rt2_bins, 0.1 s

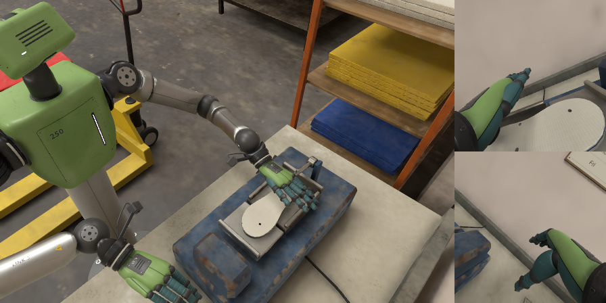R 609 -141 304, 49 7 -87, 86 13 50, 95, tips 15 -9 124, 21 98 126, 4 102 126, -13 103 122, -28 102 104. L 664 244 206, 43 -29 -86, -89 4 -46, 28, tips 56 -104 74, 26 -141 101, 5 -153 102, -17 -145 97, -39 -121 88. Camera 842 -278 1024, -40 55 -74, 81 58 0

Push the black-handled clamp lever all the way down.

0 128 128 128 128 128 128 3 128 128 128 128 128 128 128 128 128 128 128 128 128 128 128 128 130 120 138 126 129 181 128 128 128 128 128 128 128 128 128 128 128 128 128 128 128
